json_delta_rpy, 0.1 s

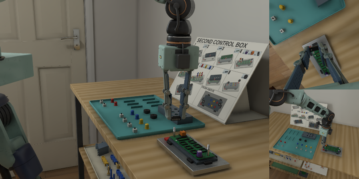R 605 93 93, -1 0 -100, 90 43 -1, 27. Base. Camera 708 -655 338, -28 93 -24, 96 29 0

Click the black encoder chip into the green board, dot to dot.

{"arm": {"position": {"x": 6.5, "y": -9.1, "z": -1.5}, "rotation": {"roll": -0.1, "pitch": 0.5, "yaw": 3.1}, "grip": 0.00}}
